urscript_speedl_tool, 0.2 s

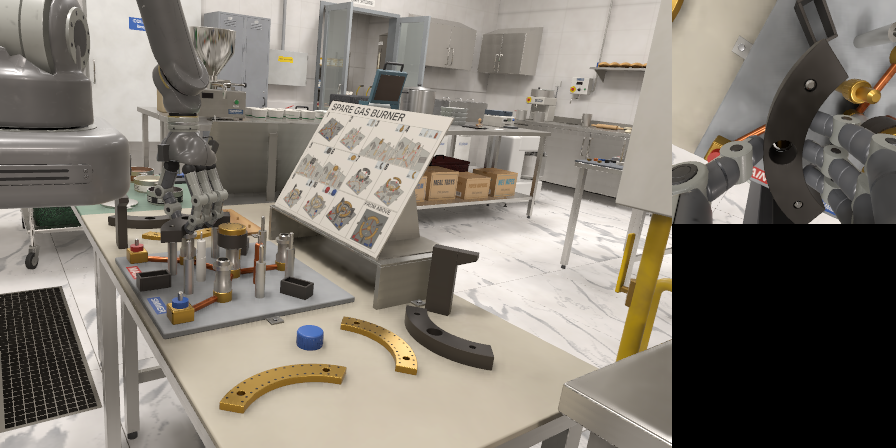R -281 293 1031, 6 100 -3, 89 -7 -46, 32, tips 0 -30 175, 30 31 178, 0 26 177, -30 31 178. Base. Camera 405, 2 27 96, 100 -8 0

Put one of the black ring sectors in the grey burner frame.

speedl(in_tool([0.001, -0.002, 0.023, 0.00, 0.00, 0.00]), a=5)
rq_move(226)
set_thumb([0.000, 0.000, 0.000])
set_index([0.000, 0.000, 0.000])
set_middle([0.000, 0.000, 0.000])
set_ring([0.000, 0.000, 0.000])
set_base([0.000, 0.000, 0.00])
